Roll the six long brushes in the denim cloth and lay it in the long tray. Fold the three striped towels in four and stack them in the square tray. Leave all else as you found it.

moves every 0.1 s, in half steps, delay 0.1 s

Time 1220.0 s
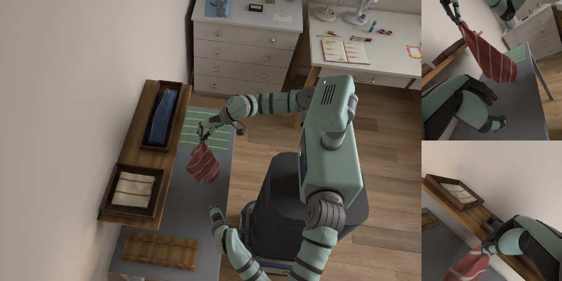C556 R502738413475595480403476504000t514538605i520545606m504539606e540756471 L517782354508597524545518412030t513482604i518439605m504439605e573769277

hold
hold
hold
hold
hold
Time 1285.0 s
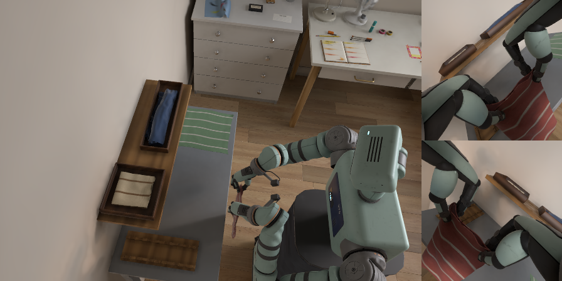C556 R535764375491597479401490496000t514525605i517537604m504538605e578785423 L532764354496597523595511469000t514474604i518463604m503463605e561782292

hold
hold
hold
hold
hold
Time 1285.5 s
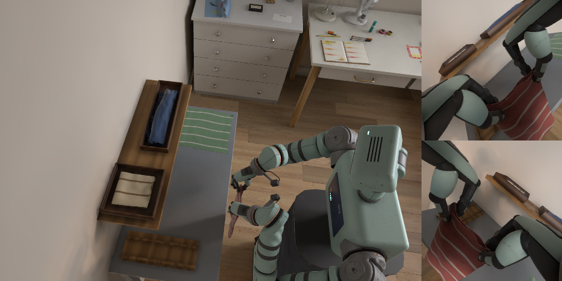C556 R535764375491597479401490496000t514525605i517537604m504538605e578785423 L532764354496597523595511469000t514474604i518463604m503463605e561782292

hold
hold
hold
hold
hold
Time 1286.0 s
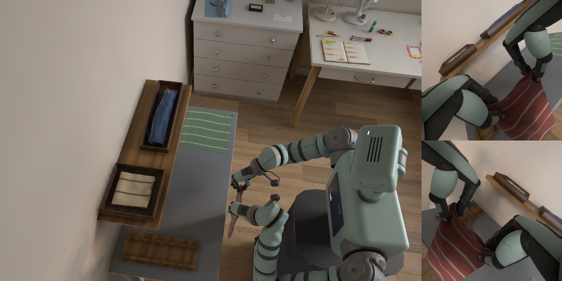C556 R535764375491597479401490496000t514525605i517537604m504538605e578785423 L532764354496597523595511469000t514474604i518463604m503463605e561783292

hold
hold
hold
hold
hold
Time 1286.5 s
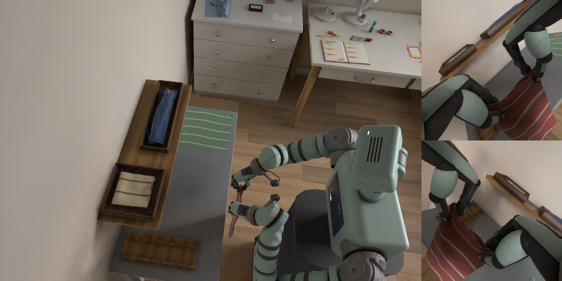C556 R535764375491597479401490496000t514525605i517537604m504538605e578785423 L532764354496597523595511469000t514474604i518463604m503463605e561783292

hold
hold
hold
hold
hold
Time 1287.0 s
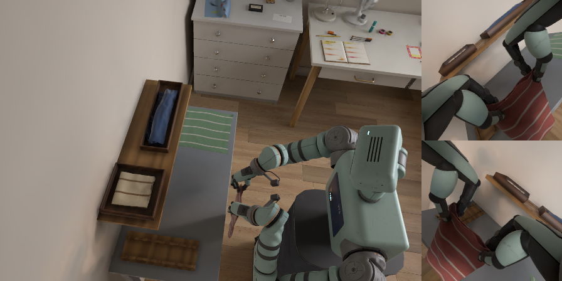C556 R535764375491597479401490496000t514525605i517537604m504538605e578785423 L532764354496597523595511469000t514474604i518463604m503463605e561783292

R504508500e511512497 L503508499e503504490
R504522500e521522500 L503522499501500498500e507508479
R503532499e527524506 L503532499e512514475
R500538500e527522513 L501538498t499491498i498505498
R495538502e529520514 L496538500t499493499i499504499
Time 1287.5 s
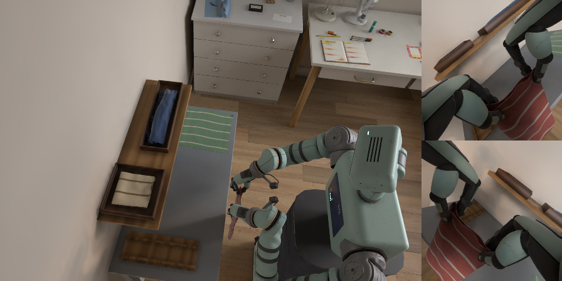C556 R535770375491597479401490496000t514525605i517537604m504538605e582789423 L532770354497597523595510470000t514474604i518463604m503463605e562784288

R486536504e527518513 L487536502499500502500t499493498
R477526505499500506500t500511497i500495498 L475526504502500505500
R468518505499500511500t500510497 L466518504503500511500t499492497i499504498
R462512506500500512500t500511496 L461514504502500513500t500490497i499504498m501503498
R460510505500500512500t500513496i499493497m500496498e508502511 L461512504505500512500t500488497i498505498m501504498
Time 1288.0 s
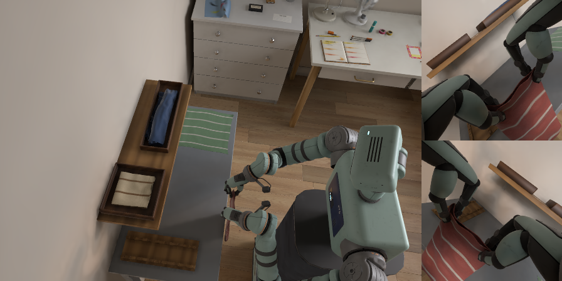C556 R528779376487597479401485496000t514525605i518537604m504538605e588793427 L526779355492597524594515470000t514476604i518464603m503463605e568789285

R462512506499500513500t500514496e510504508 L461510504505500512500t500486496i498506497
R463514505500500512500t500516495i497492496m501495497 L461512504503500511500t500484495m500504497
R465516506499502511500t500518494 L463516505504502509500t500483495i499509496m500505497
R465516506499502511500 L463516505504502509500i497508496
R465518506500500509500 L464518503502500508500
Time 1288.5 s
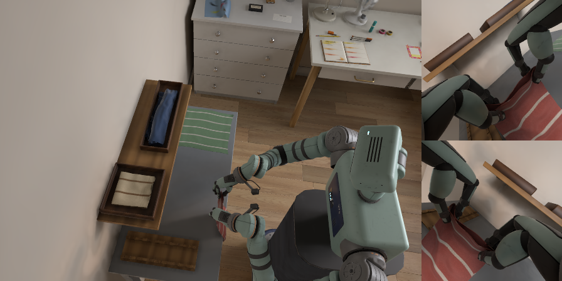C556 R517783377477595479403475497000t514526604i519537604m504538605e590793431 L514784356484595527592524469000t514474604i519464603m505463605e568789281

R465518506500500509500i497491496 L464518503502500508500
R468520505499502506500 L466520504503502506500
R469524506500502504500 L468524505503502504500
R470526504499502502500i499490495 L469526503
R470528504498502499500 L469528503500500500500
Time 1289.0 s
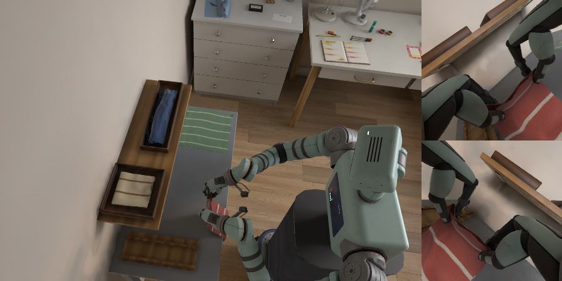C556 R507790379471593479405470498000t514526604i517538604m505537605e590792433 L504790358479593529590530469000t514474605i517464603m506463605e568789279

R472528505499502497500 L470528504499502497500
R473528503 L472528505
R473528503499500497500 L471528502499500497500
R473528503500500496500 L471528502499500497500
R472528505500502496500 L472528505499502497500
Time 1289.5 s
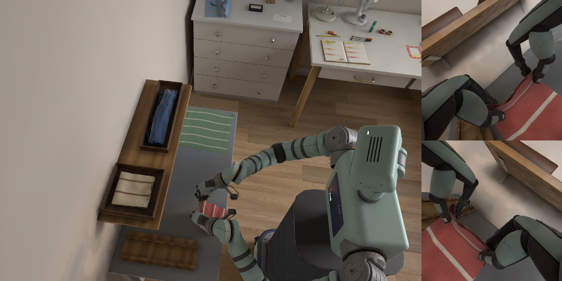C556 R499799380474594479404473499000t514526604i517538604m505537605e588791433 L495799359482594528591527468000t514474605i517464603m506463605e566787281

R472528505499502497500 L470528504499502497500
R471528502499500497500 L470528504497500496500
R471528502500500496500 L470528504498500495500
R470528504500502496500 L470526504
R472526505500502496500 L471526502499500497500
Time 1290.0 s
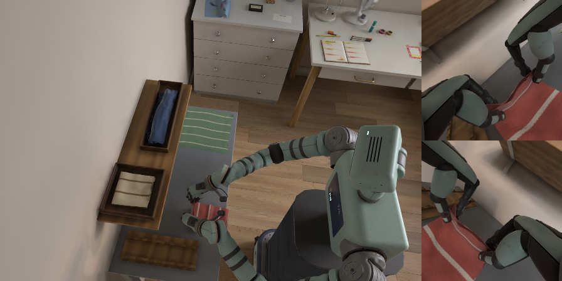C556 R490808381477595479403477500000t514526604i517538604m505537605e584789431 L487808360486595527591523467000t514474605i517464603m506463605e563785285

R477522504 L476522503497502496500
R482516504499500497500 L482518504
R490508501 L490508501
Rt500514496i499491496 Lt500486496i499507497m498504498
Rt500509498i500494498m499497499 Lt500491497i500504498m498502499
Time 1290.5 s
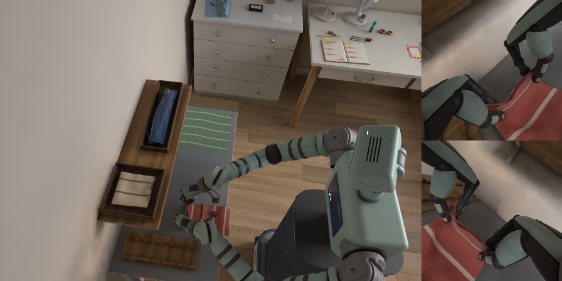C556 R485814382480596479402480500000t514526604i517538604m505537605e581786428 L481814361488596526592521466000t514474605i517464603m506463605e560782288

Rt499508498i499495498m499498499 Lt499493498i500503499
hold
hold
hold
hold
R507486499500500504500 L507484499501498503500
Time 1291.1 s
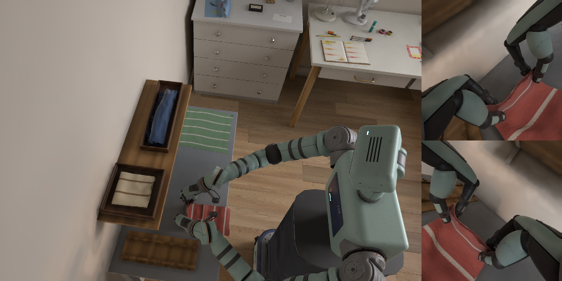C556 R485814382480596479402479500000t514526605i517538604m504537605e581786428 L481814361488596526592521466000t514475605i518464603m504463605e560782288

R512474500500500509500 L513472498503498506500
R516464500500500512500 L517466498505500512500
R519460499501498514500 L520462497504500514500
R523462499501498514500 L524460497505498512500
R526464498499498513500e517508519 L527462497507498513500
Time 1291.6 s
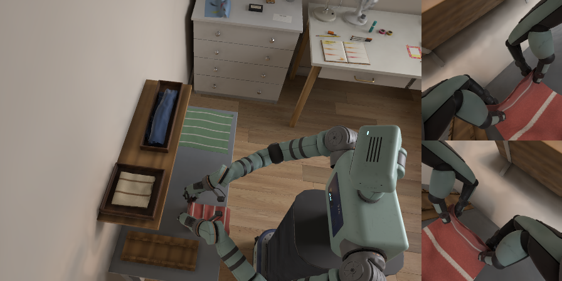C556 R488806381471593479405470500000t514526605i517538604m504537605e584788430 L485806360479593529590530467000t514475605i518464603m504463605e563784285

R531468497498498515500 L532468495506498515500t500490497i499504498
R535470494498498515500t500510497i500494497m500497498 L537472495504498514500t500489497i498505498m500503498e522518480
R539476496499498513500t500512497i500493497 L540476495504498514500t500487496i498506497
R541482495501496514500t500513496i499492496m500496498 L542482494504498514500t500485496i498506497m501504498
R542488494501496514500t500511497i498494497m501497498 L545488493506498515500t501484495i499508496m501504498
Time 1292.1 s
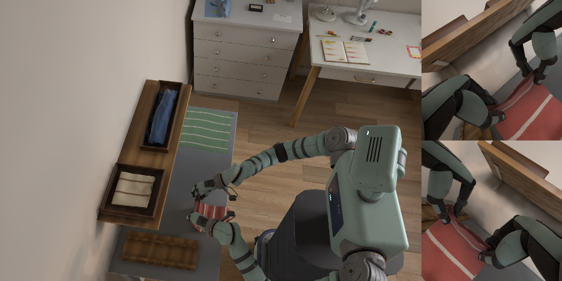C556 R497799381459588478410457498000t514526605i519538604m503538605e591793434 L494799359467589533586543471000t514475604i516463603m503463605e569790281

R542492494498498515500t500513496i497493497m501496498 L545492493506498515500t501483494i500509495
R544498495498498515500t500511497i497495498 L545498493504500514500m500505497
R544504495499498513500t500509497m501497498 L544504495504500514500t500485495i498508496m500504497
R544510495499500513500t499508498i497496498m501497499 L544510495505500512500t500488496i498507497m500504498
R542512494499500513500 L542514494505500512500t499493498i499504498m501502499
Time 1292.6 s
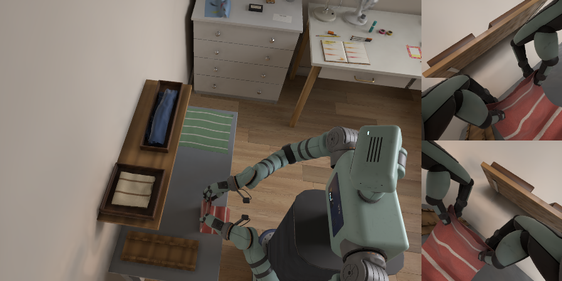C556 R508798379447582477416445497000t514526605i518538604m503538605e602799436 L505798358455582536580555474000t514474604i518463604m503463605e581798277

R542516494499500513500e547516501 L542516494504500514500m501501499
R540520495500500512500 L540520495502500513500
R537524495500500512500 L537524495503500511500m500502499
R534528496498500512500 L534528496503500511500e546514491
R531530497498500512500 L531530494505500512500
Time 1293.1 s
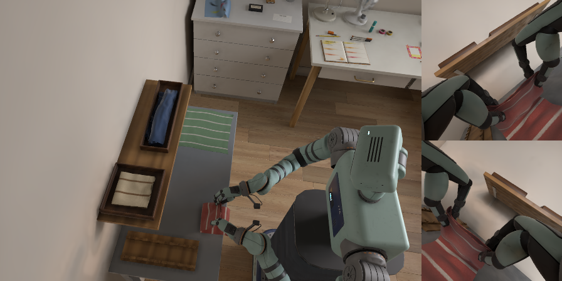C556 R519805377437574477424435497000t513525605i517537604m504537605e620805435 L516805356446574539572565477000t513475605i517465603m503463605e598804274

R529532498500500512500 L528532495505500512500
R527534497501500510500 L527534497504500509500
R524534497501500507500 L524534497501500507500
R519528499499500506500 L518528496502500505500
R514522499 L514524496
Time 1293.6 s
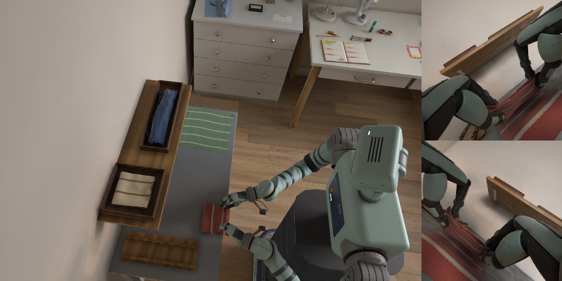C556 R525814377431569477430429497000t513525605i517537604m504537605e631807431 L522813356440569541567571478000t513475605i517465603m503463605e609807275

R507512499 L508512498
hold
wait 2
Rt500508498m500498499 Lt500492498i500502499m501501499
Rt500501499i501506502m499508501 Lt499499500i501492503m500492502
Rt499487501i502526504m499528503 Lt499513501i502470505m499473503
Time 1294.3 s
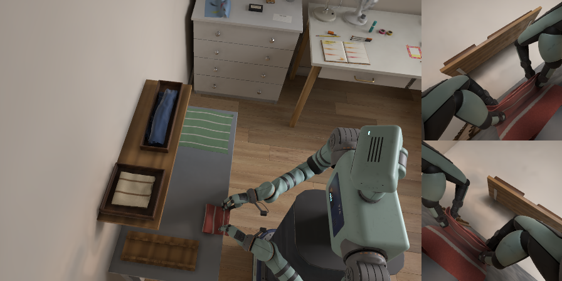C556 R526816377431568477430428498000t513525605i517537604m504537605e634808428 L523816355440568541567571479000t514476605i517465603m503463605e613808276

R503498499t499477500i501535503m500536501 Lt499522500i502464503m500464501
Rt500477500i500532501m501528500 Lt500522500i500468501m500472499
Rt500485499i499521498m501516497 L502498501i499481498m501484498
Rt500492499i500515497m500509498 Li499489497m500491498
Rt500497500i500507498
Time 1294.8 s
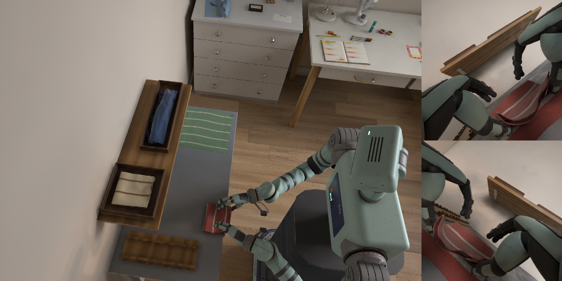C556 R526816377431568477430428498055t513504605i518570608m504572607e634808428 L523816355440568541567571479056t513496605i519428607m503428606e613808276

Rt500499500
Ri500500499
hold
Le488496489
Le478492478
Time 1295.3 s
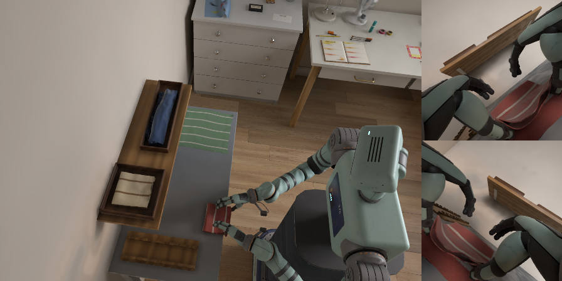C556 R526816377431568477430428498064t513501605i518577605m503577605e634808428 L523816355440568541567571479064t513499605i518423605m503423605e613808276

Re495498509 Le477492480
Re487496520
Re483494527
R506496501500500504500 L507496499502500505500
R514494499500500509500e516500495 L514494499503500511500
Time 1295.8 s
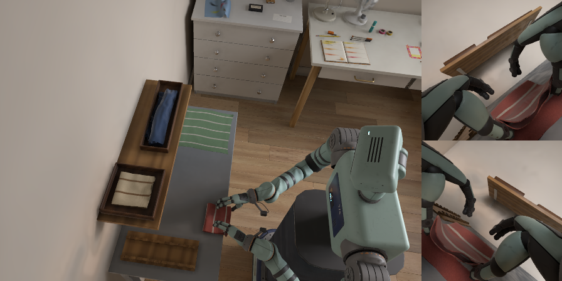C556 R526816376431568477430428498064t513501605i518577605m503577605e632807431 L523816355440568541567571479064t513499605i518423605m503423605e609807273

R521494496499500513500e529504484 L520494497503500511500
R521494496499500513500e538506473 L522496498505500512500
R521496496499500513500e540506465 L522496498504500514500
R521496496499500513500 L522494498504500514500
R520498497499500513500e537504466 L520498497504500514500e541504521
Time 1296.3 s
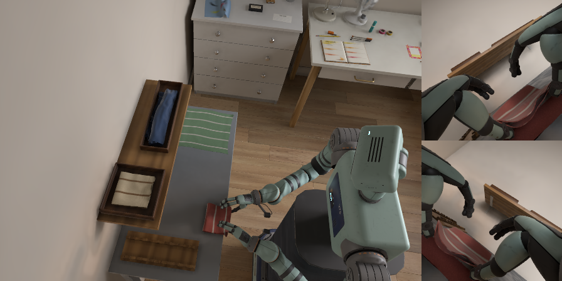C556 R530815376424560476438421498064t513501605i518577605m503578605e640808427 L528815355433560543559579481064t513499605i518423605m503422605e620809277

R518500496500500516500e528502474 L520502497506500515500e532502513
R516506495499500513500e516500493 L516506500503500511500e518500505
R512512495 L511512501e501498494
R505514498 L504514500501500503500e489498487
R500516500 L501516498
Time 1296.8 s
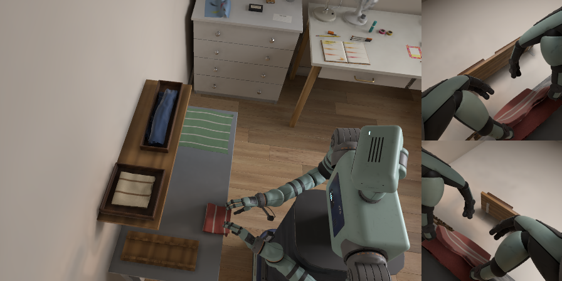C556 R535817375418552476447415498064t513501605i518577605m503578605e646809422 L532817355428552545551584484064t513499605i518423605m503422605e627809279

R500516500 L500516500
R502516501 L500516500
R500514500 L502514501
R500514500 L503514499
R502510501 L501510498
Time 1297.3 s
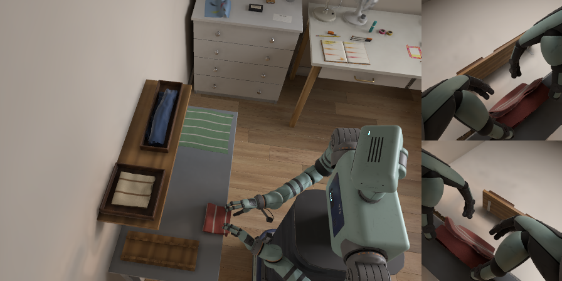C556 R534822375418552476447415498064t513501605i518577605m503578605e643808426 L532822355427552545550585484064t513499605i518423605m503422605e623809277

R503504499
L502498501
hold
hold
hold
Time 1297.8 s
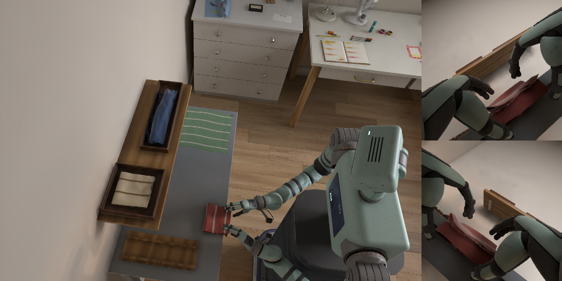C556 R534824375418552476447415498064t513501605i518577605m503578605e642808426 L532824355427552545550585484064t513499605i518423605m503422605e622809276

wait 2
L500496500
hold
L502498501
hold
R500496500
R497496501 L496496500
R493496501 L491496500
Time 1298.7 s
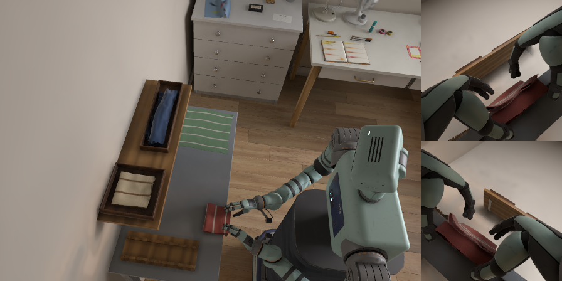C556 R534824375418552476447415498064t513501605i518577605m503578605e642808426 L531824355427552545550585484064t513499605i518423605m503422605e622809276

R490496501 L490496501
R490498501 L492496502
R490498501 L492496502
R490496501 L490496501
R490496501 L490496501
